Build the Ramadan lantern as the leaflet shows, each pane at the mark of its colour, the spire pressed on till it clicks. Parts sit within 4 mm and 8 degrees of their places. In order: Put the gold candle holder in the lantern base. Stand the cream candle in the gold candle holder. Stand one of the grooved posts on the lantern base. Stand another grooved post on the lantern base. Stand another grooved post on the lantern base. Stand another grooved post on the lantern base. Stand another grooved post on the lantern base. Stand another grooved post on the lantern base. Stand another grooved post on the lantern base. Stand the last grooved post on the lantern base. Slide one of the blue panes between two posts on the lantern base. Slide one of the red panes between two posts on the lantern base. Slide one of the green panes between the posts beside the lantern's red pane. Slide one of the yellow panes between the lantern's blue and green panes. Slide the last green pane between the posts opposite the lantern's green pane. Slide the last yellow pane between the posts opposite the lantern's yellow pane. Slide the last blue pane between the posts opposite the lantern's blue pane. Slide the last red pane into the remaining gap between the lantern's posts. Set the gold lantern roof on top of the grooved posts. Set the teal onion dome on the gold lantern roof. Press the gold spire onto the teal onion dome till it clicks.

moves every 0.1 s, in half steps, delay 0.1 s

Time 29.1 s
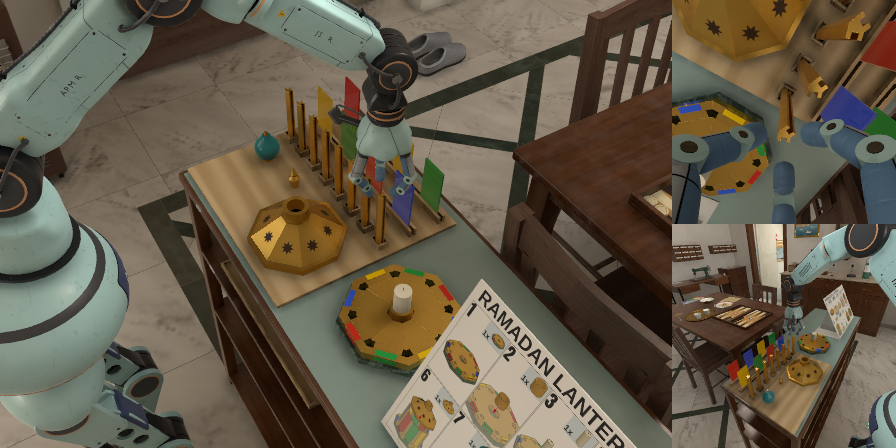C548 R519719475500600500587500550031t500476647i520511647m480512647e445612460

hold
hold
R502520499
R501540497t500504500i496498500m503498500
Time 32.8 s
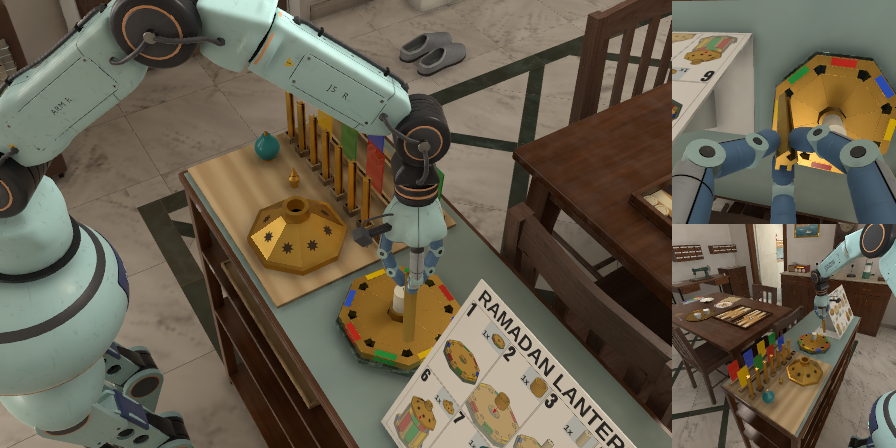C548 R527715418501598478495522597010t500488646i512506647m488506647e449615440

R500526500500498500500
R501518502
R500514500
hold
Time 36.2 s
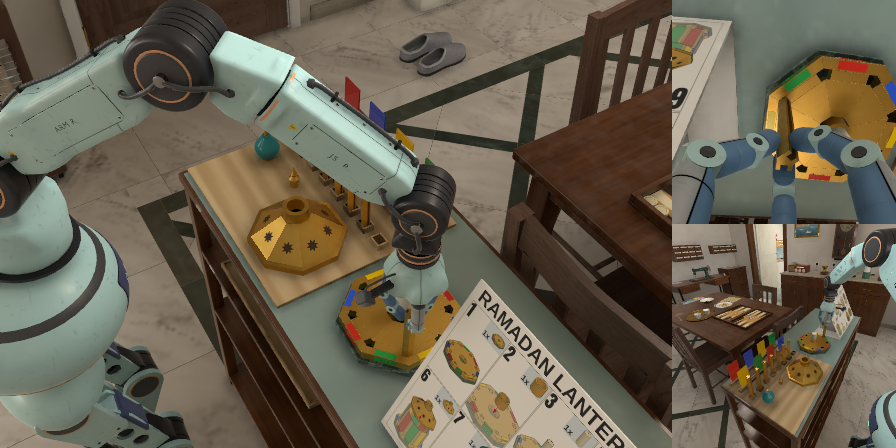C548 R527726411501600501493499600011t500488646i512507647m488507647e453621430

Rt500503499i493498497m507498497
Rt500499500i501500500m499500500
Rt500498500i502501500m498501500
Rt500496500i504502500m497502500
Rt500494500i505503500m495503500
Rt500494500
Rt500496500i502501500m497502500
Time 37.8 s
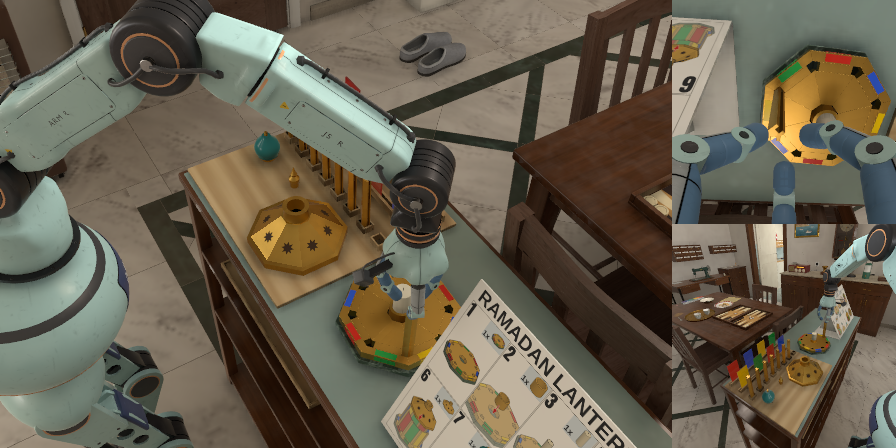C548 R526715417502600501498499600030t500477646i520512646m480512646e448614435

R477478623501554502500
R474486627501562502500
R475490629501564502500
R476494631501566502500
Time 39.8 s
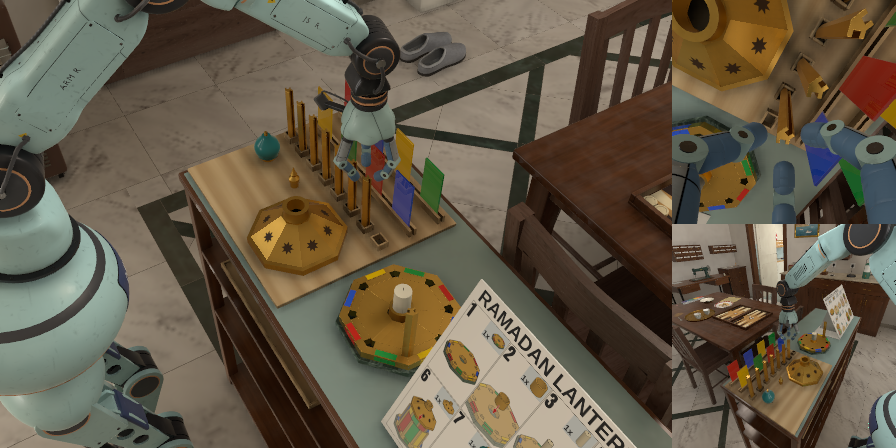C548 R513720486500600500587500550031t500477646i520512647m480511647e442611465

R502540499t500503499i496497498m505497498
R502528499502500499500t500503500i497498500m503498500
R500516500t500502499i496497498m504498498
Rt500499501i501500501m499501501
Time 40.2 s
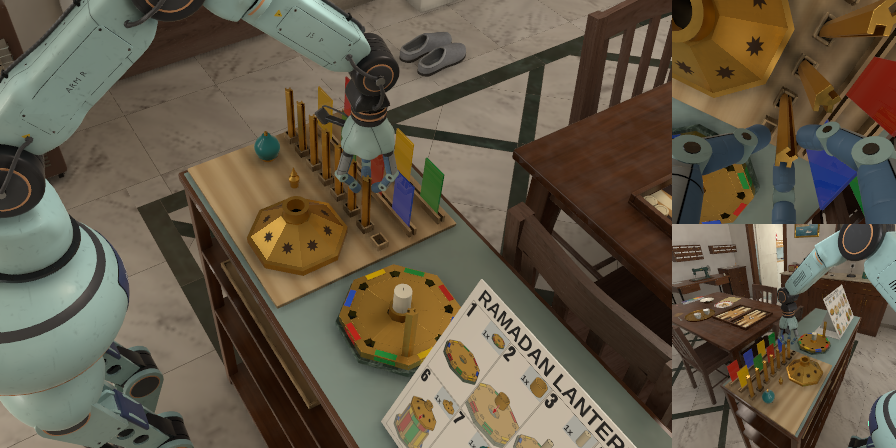C548 R513728486500600500587500549023t500480646i517510646m484509646e445614465

Rt500503499i496498498m504498498
Rt500503501i498499501m502499501
Ri497498501m503498501
Rt500503501
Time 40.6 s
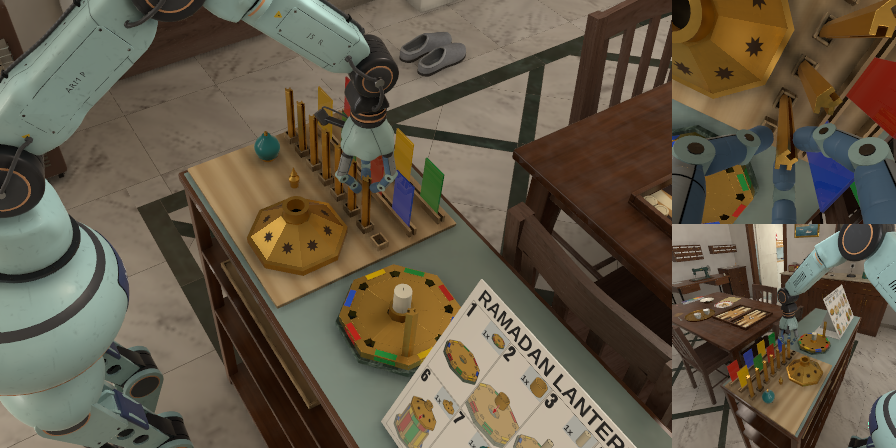C548 R513728486500600500587500550017t500483646i514508646m486508646e445614466

Rt500505500i497498500m504498500
Rt500505500i495497500m505497500
Rt500505500
Rt500502499i496498498m504498498
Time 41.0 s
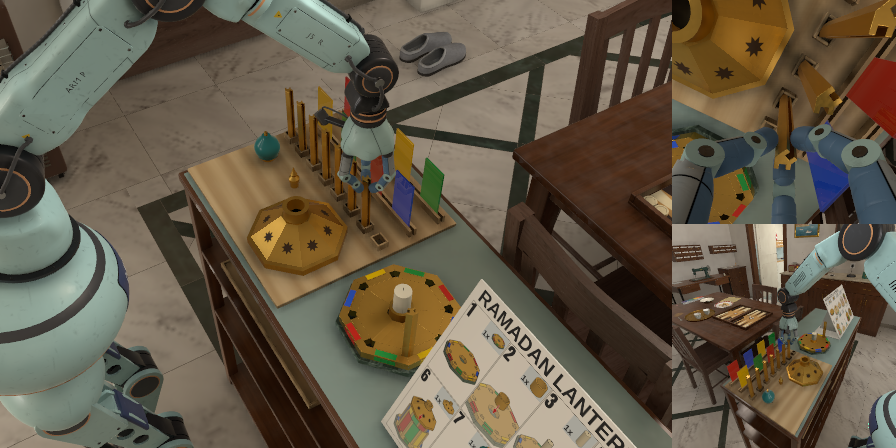C548 R513727486500600500587500550012t500487648i513507648m488507648e445614465

Rt500506496i492495494m508495494
Rt500509494i487493491m513493491
hold
Rm512494493
hold
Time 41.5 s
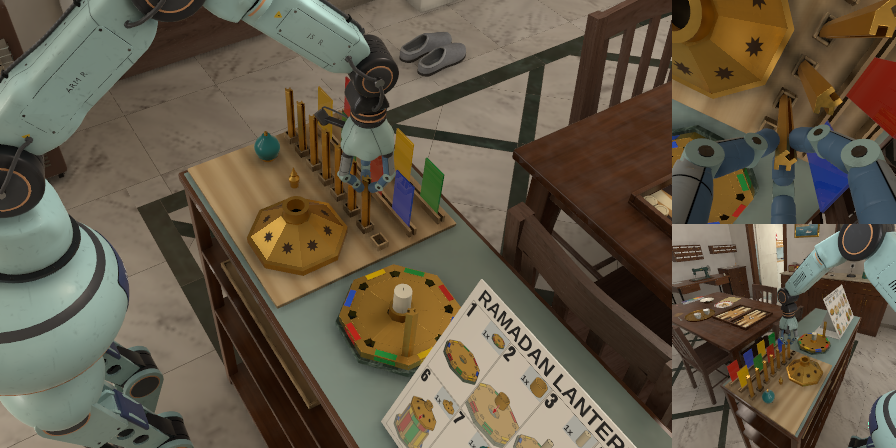C548 R513728486500600500587500550010t500487646i512506646m489506646e445614466

hold
R500482500t500508496
R501464497
R507448483500494500500
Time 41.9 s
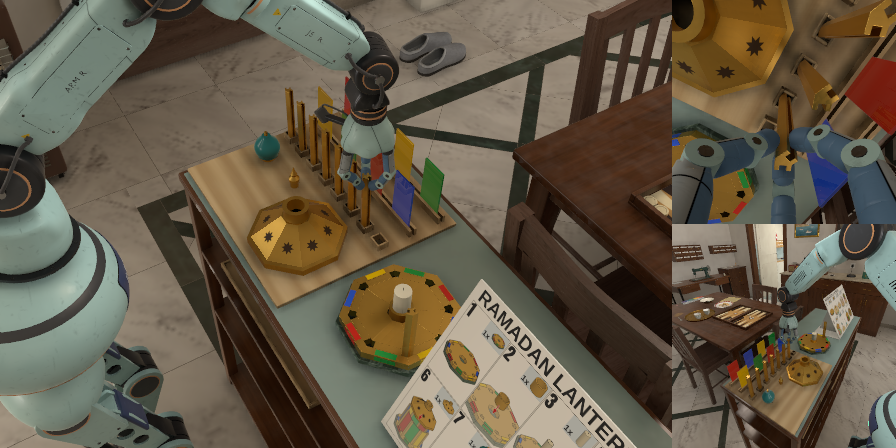C548 R513725486501600500587499550010t500487646i512506646m489506646e444613465

R513444464500484500500
R522448445500464500500
R527456428499444503500
R531464424499434503500
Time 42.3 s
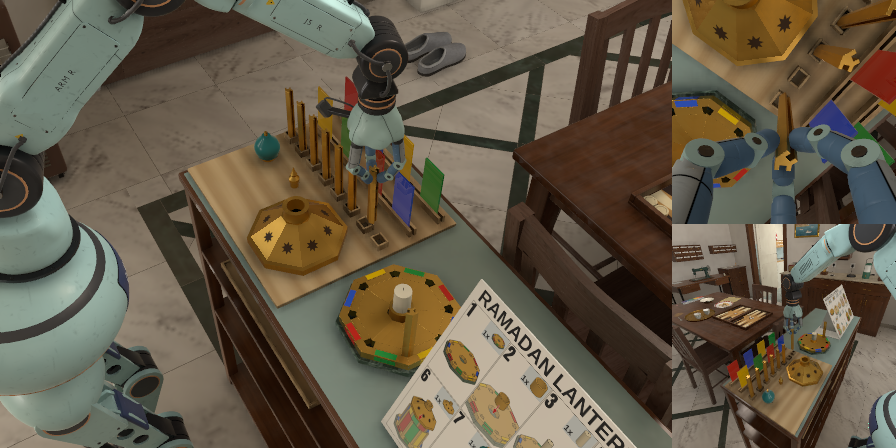C548 R517713474500600500571500570010t500487646i512506646m489506646e442609459

R530472425500432500500
R528478426500432500500
R530478425499430498500
R530484425497430499500
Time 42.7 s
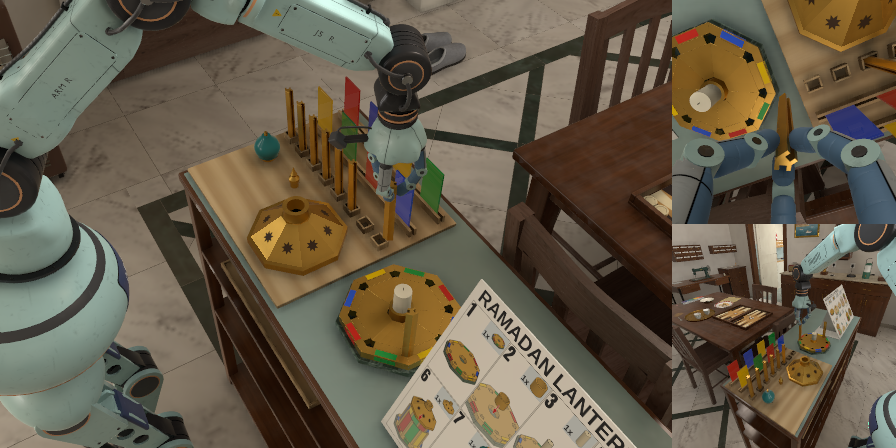C548 R523708460500600501533499594010t500487646i512506646m489506646e443609453

R528488426496432497500
R528492426490432494500i487495493m513495493
R527494428486432489500
R525502429483434488500
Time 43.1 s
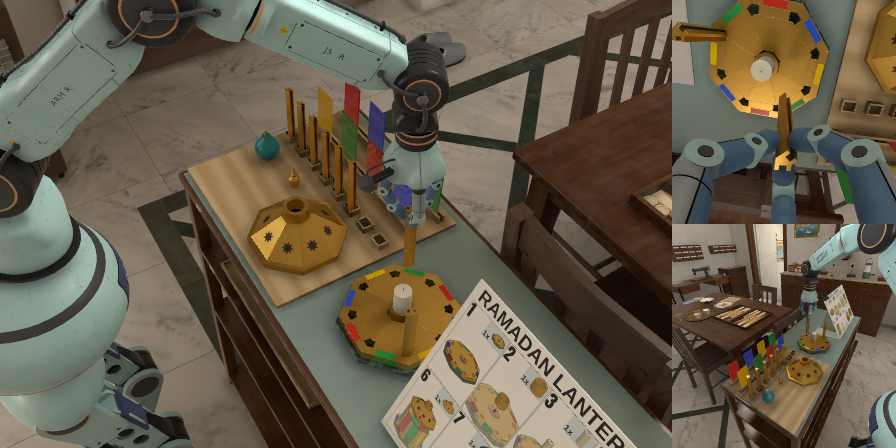C548 R530705441505600495476506597010t500487646i512507646m489506646e446611446

R526510431480436487500
R527524433480438492500
R523536439482444496500
R517546454487458497500
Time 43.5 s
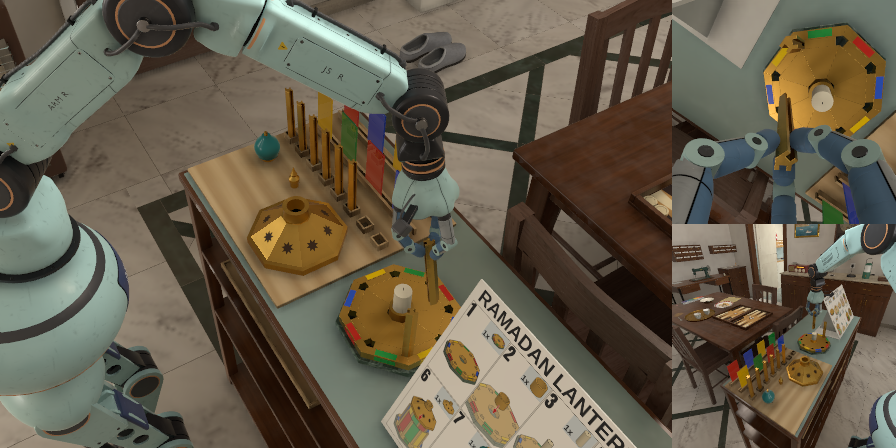C548 R535709428514598488440519578010t500487646i512507646m489506646e446612443

R509546473493476499500
R504536489496488500500
R501528497
R500520500500498500500
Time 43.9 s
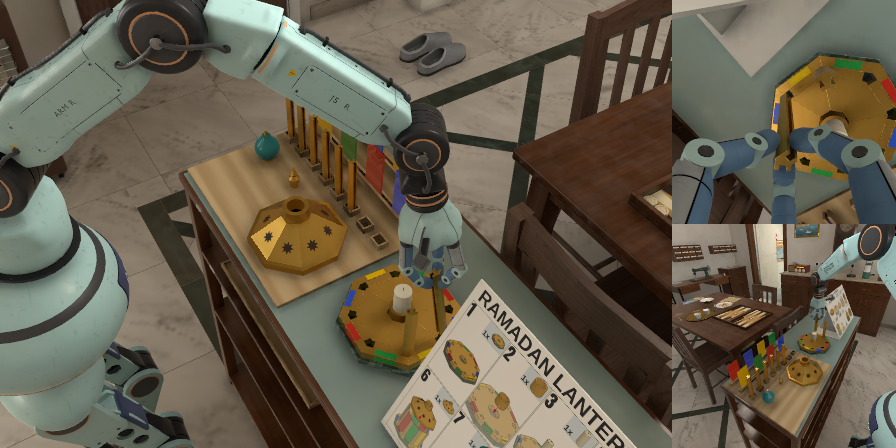C548 R537718423517597485428522565010t500487646i512507646m489506646e450616440

R500516500
hold
R500502500
hold
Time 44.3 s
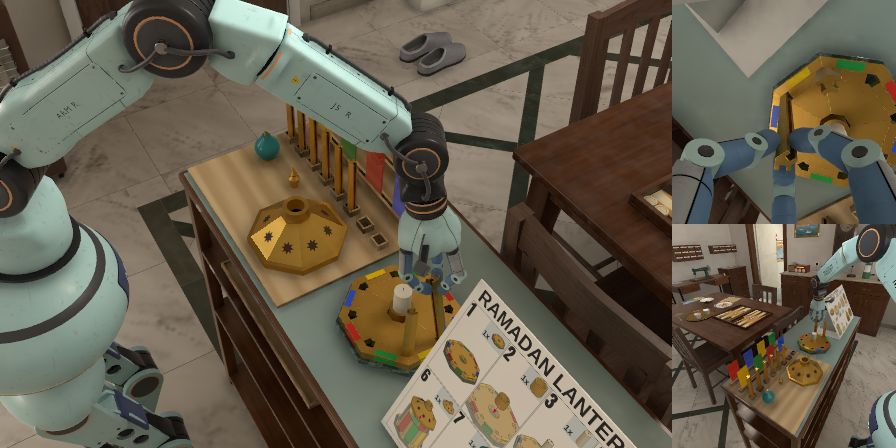C548 R537720423517598486427522565010t500487646i512507646m489506646e451617440

hold
R500502500
R500506500499502498500
R500510500499504498500
R498510501
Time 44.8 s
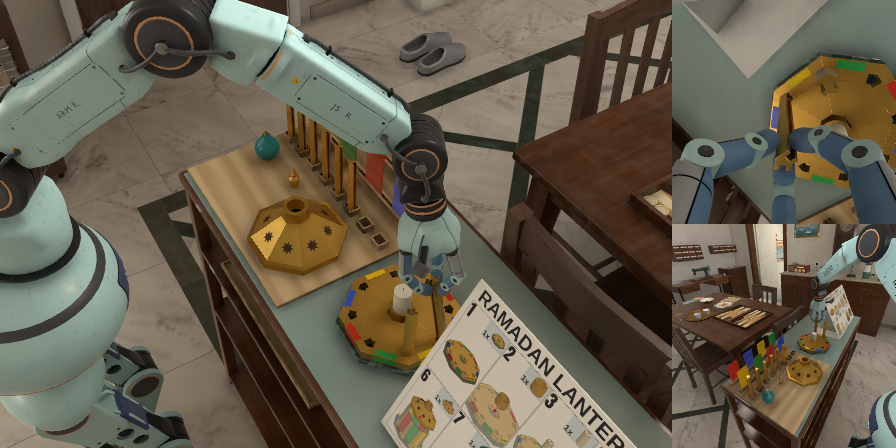C548 R537722423517597485428523566010t500487646i512507646m489506646e451617440

R498508501
R497506504
R494504505
hold
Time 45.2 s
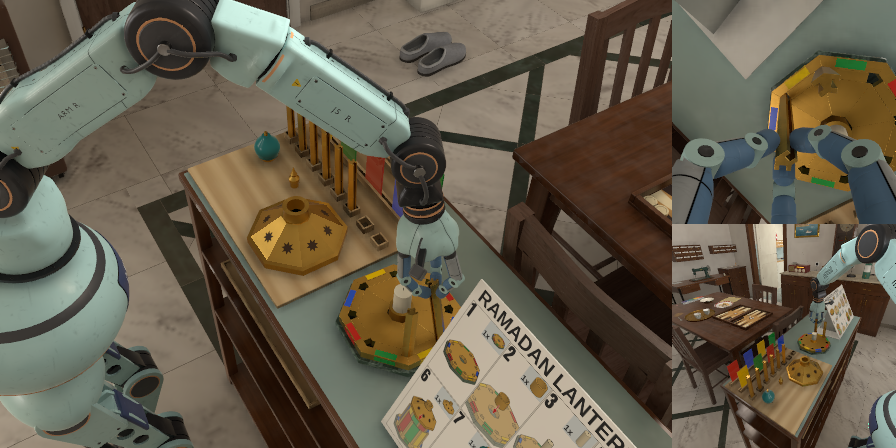C548 R537723423517597485429523566010t500487646i512507646m489506646e452618440

R501498497504500503500
R508500494506500508500
R509500491507500510500i487494493m513496493
R509500491508500507500
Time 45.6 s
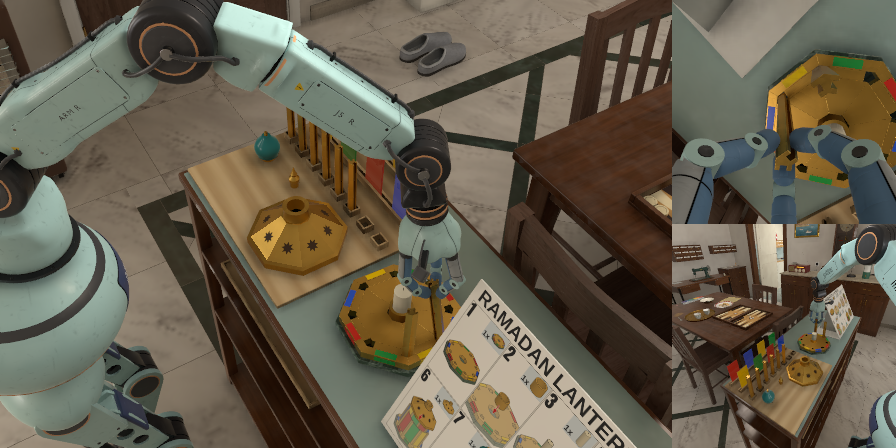C548 R537723423514598488428518567010t500488646i512507646m489506646e453619440

R509500491508500507500
R509502491506500508500
R510502493506500508500
R510502493505500506500
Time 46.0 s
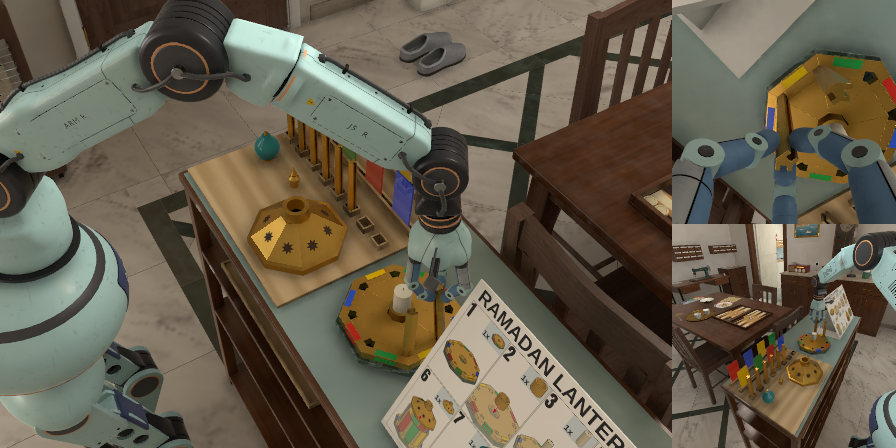C548 R539723421508599493427511568010t500488646i512507646m489507646e456624437

R509504491507500505500
R507506492507500505500
R508506494505500506500
R508506494504500504500
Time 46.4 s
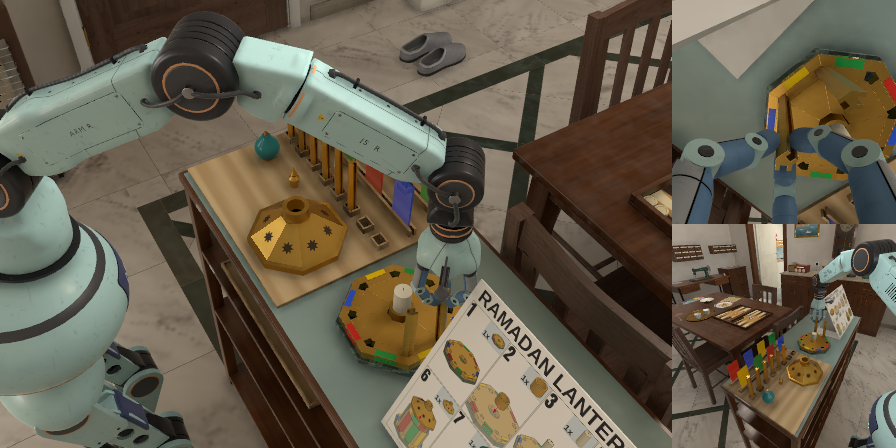C548 R541724419504600498427504568010t500488646i512507646m489507646e459629434

R506506495504500503500
R503508496
R501508497501500502500
R502504499
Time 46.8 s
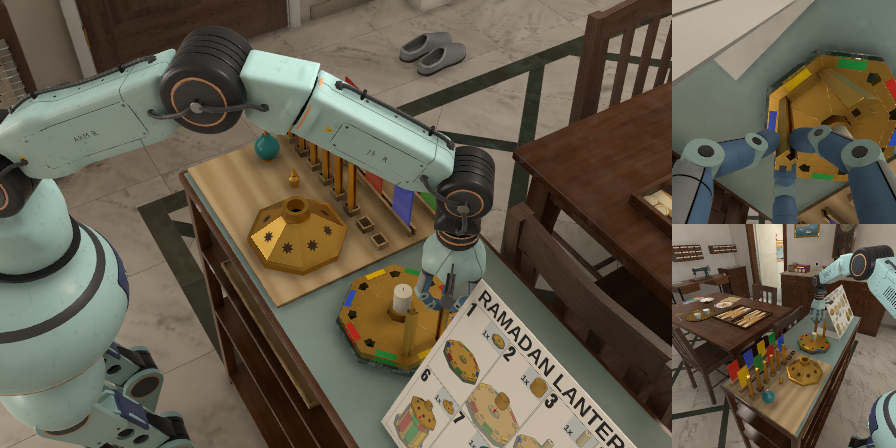C548 R542726418501600500427501568010t500488646i512507646m489507646e461633433

hold
hold
Rt500506498i488495494m512495494
Rt500503499i494498498m505498498
Rt500499500i501500500m499500500
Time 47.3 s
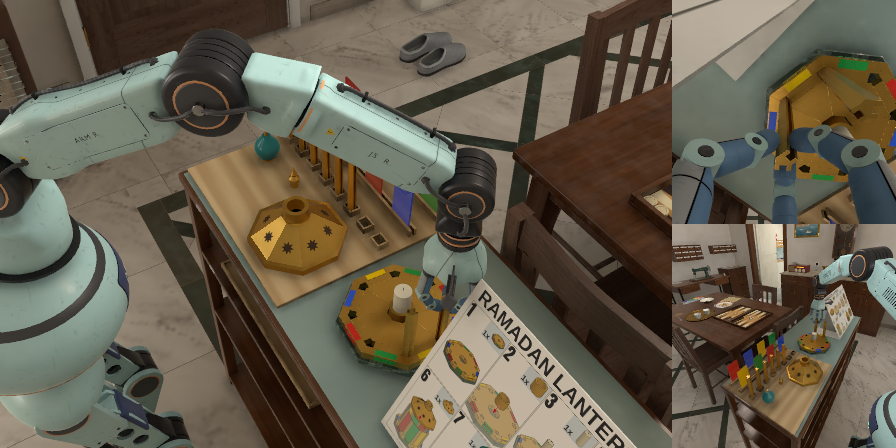C548 R542726418501600500427500568011t500487646i512507646m489507646e461634433

Rt500498500i502501500m498501500
Rt500496499i504502499m496502499
Rt500496499
hold
Rt500498501m498501501
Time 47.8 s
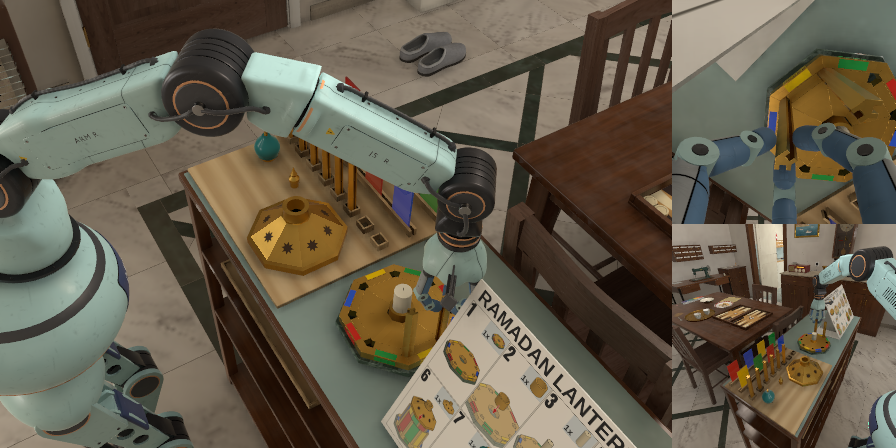C548 R542726418501600500427500568019t500483645i516509646m485509646e461634433

Rt500498501i501501501m498501501
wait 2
R500482500
R498464501t500496500i503502500m496502500
R495454512500504500500
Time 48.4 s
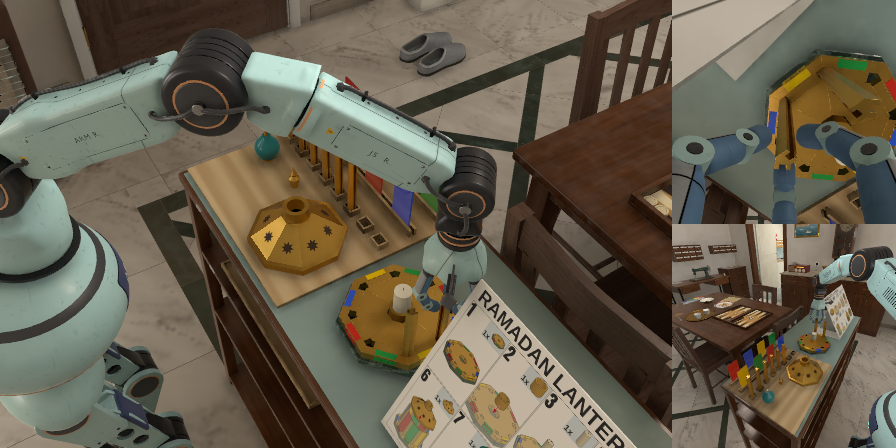C548 R542724418501600500427500568023t500481646i517510647m483510647e460632433

R487450529500508500500
R477458556500524500500
R466470580500542500500
R461480587500554500500
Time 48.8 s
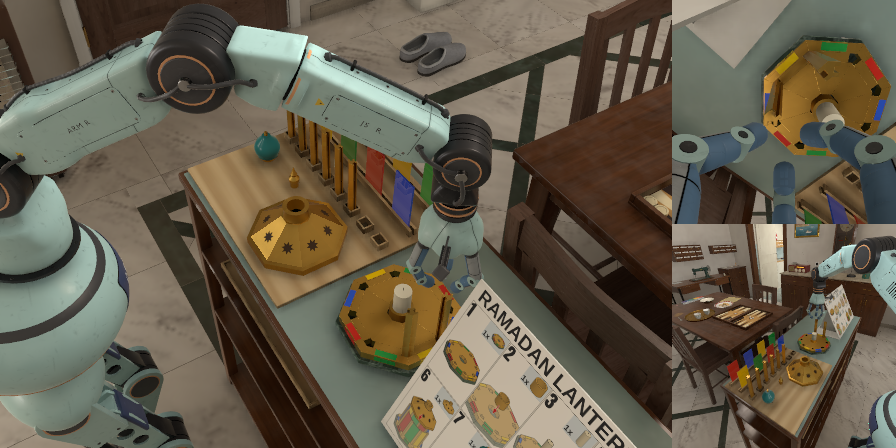C548 R538715427501600500436501577031t500477646i520512647m480512647e455622439

R461486584501562502500
R462490581501566502500
R464492580501566502500
R464492580501566502500
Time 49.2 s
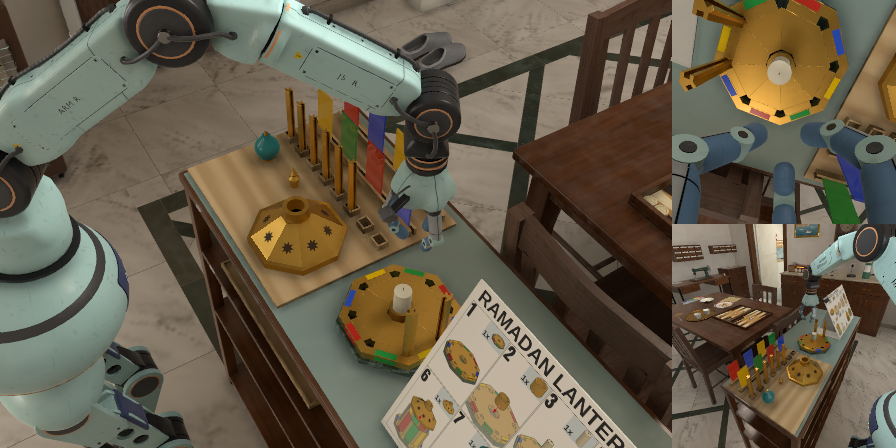C548 R530712446501600500478500598031t500477646i520512647m480512647e448614448

R464494580501566502500
R462496581500566500500
R464498580500566500500
R464500580501566502500
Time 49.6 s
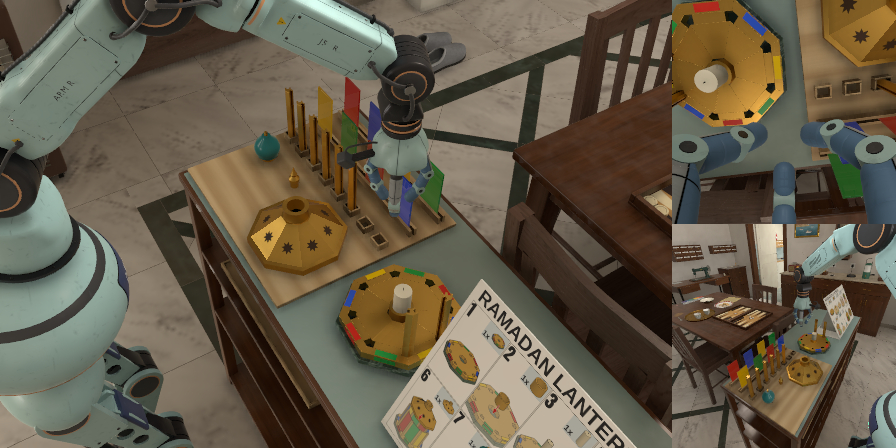C548 R523711461501600499521500598031t500477646i520512647m480512647e444610453

R465502582501566502500
R463504583500566500500
R462506581500564500500
R463510579503554501500
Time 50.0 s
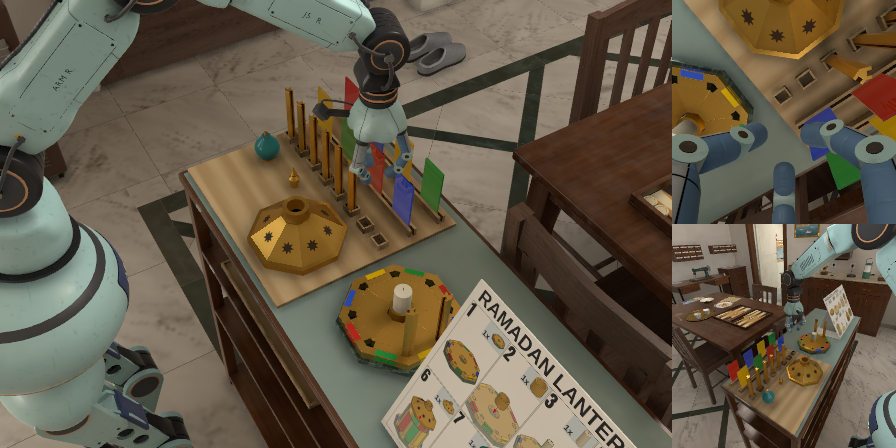C548 R514711481501600499570500572031t500477646i520512647m480512647e439607463

R467514572503542501500
R476518555500526500500
R483522538500512500500
R492524520
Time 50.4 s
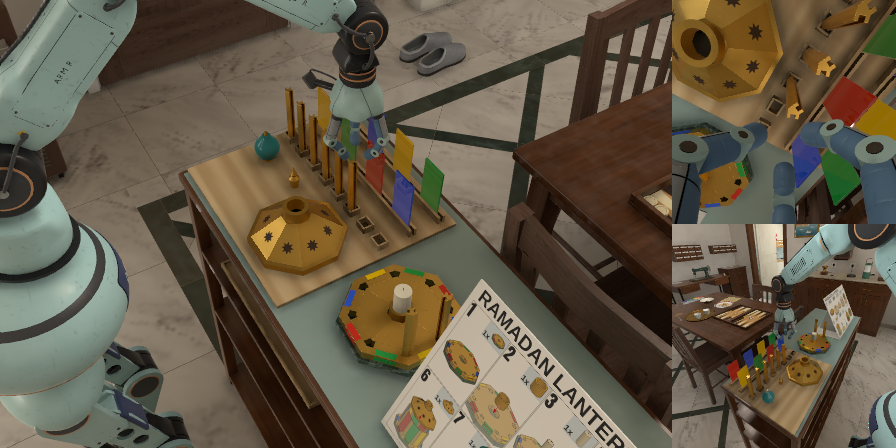C548 R507714494500600499586500551031t500477646i520512647m480512647e437607468

R498522505
R500518500
R499514498
hold
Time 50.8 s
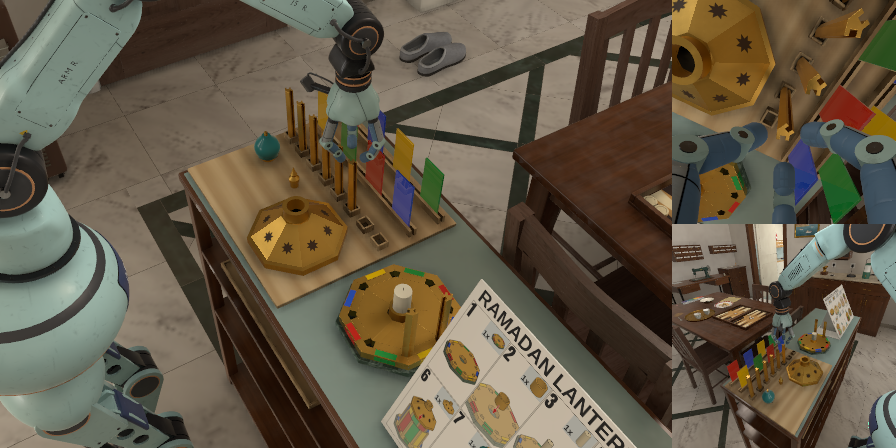C548 R506719497500600500587500550031t500477646i520512647m480512647e439609469

R500502500
hold
hold
R500520500
R500538500t500504500i497498500m504498500
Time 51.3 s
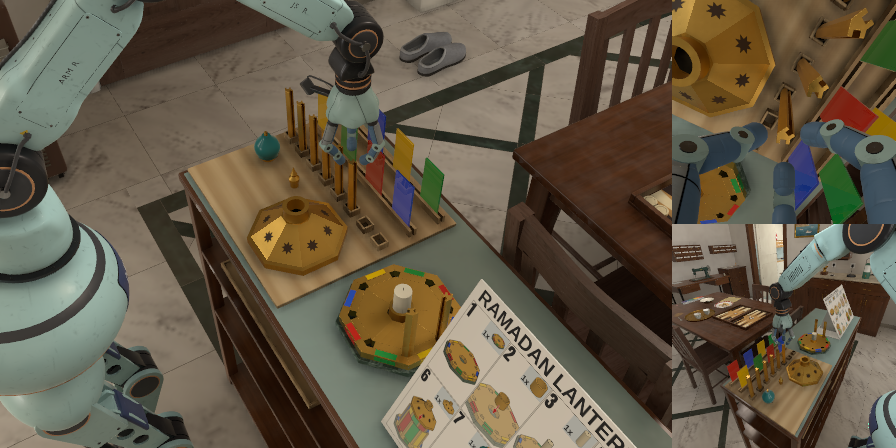C548 R506720497500600500587500550031t500477646i520512647m480512647e440610470

R500538500t500503499i495497498m504497498
R500530500t500503500i497498500m503498500
R500516500t500503499i496498498m504498498
Rt500501501i500500501m500500501
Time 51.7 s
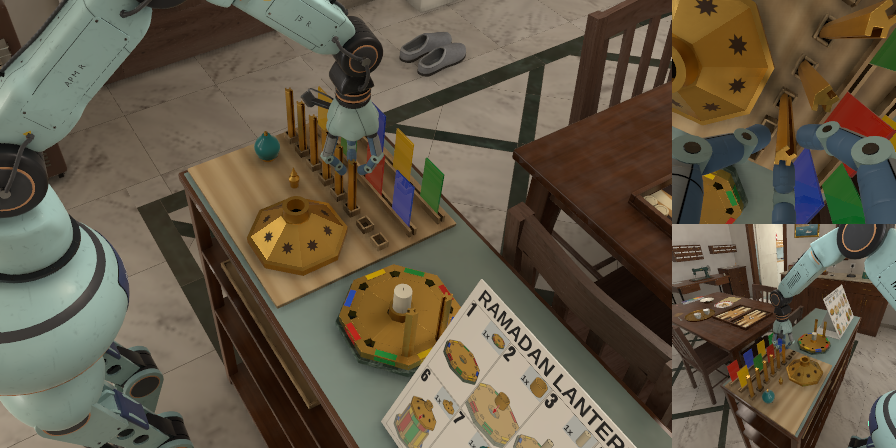C548 R506727497500600500587500550024t500480646i517510646m483510646e442613471

Rt500502499i496498499m503498499
Rt500503501i498499501m502499501
Rt500504501i497498501m503498501
Rt500503501i497498501
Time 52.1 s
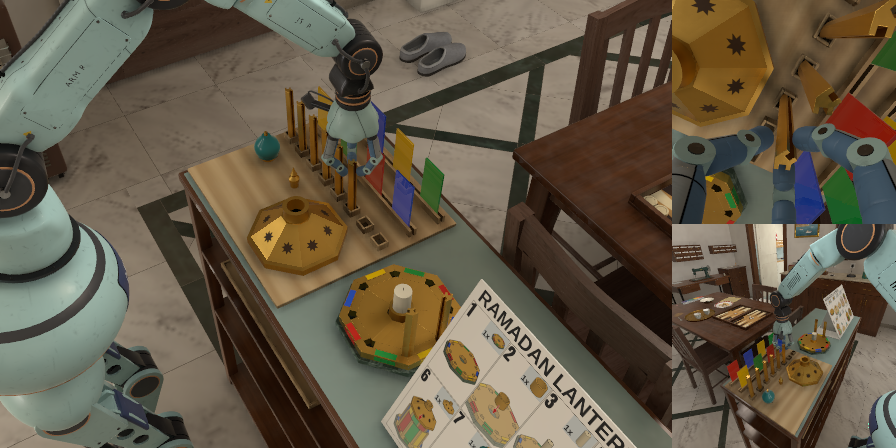C548 R506728497500600500587500550018t500483646i514508646m485509646e442613471

Rt500505500i496498500m504498500
Rt500506500i495497500m505497500
Rt500501500i499499500m503499500
Rt500503498i494496497m505497497
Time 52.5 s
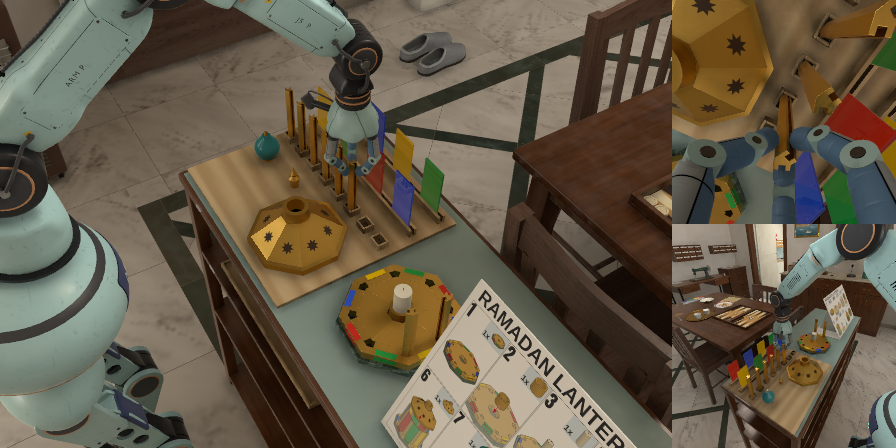C548 R506728497500600500587500550012t500487648i512507648m487508648e442613471

Rt500507495i489494493m510494493
Rt500511494i486492491m513493492
Rt500510495i487493492m512493493
hold
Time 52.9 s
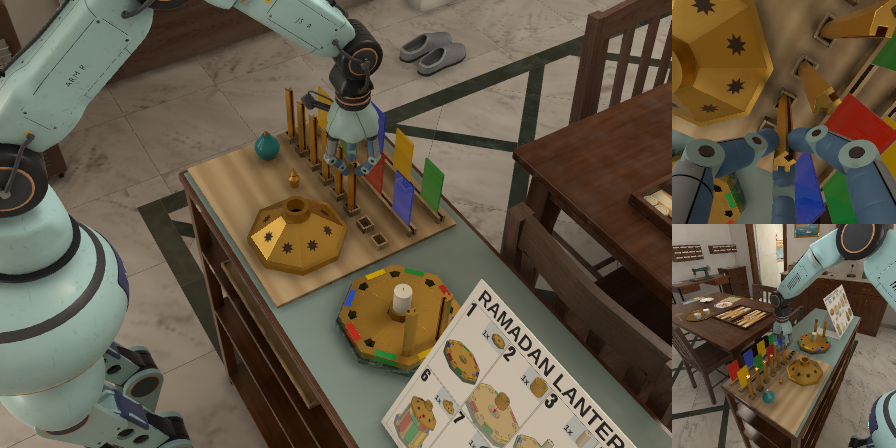C548 R506728497500600500587500550010t500487646i511505646m488507646e442613471

Ri487494493
hold
R500496500
R500482500
R501468497
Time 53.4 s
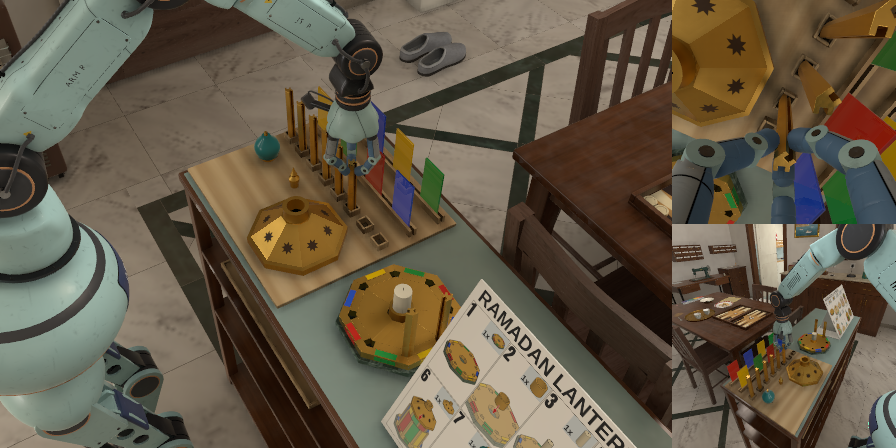C548 R506727497500600500587500550010t500487646i511506646m488507646e442613471

R503458483
R504454462500498500500
R509460428500494500500
R514470397500488500500
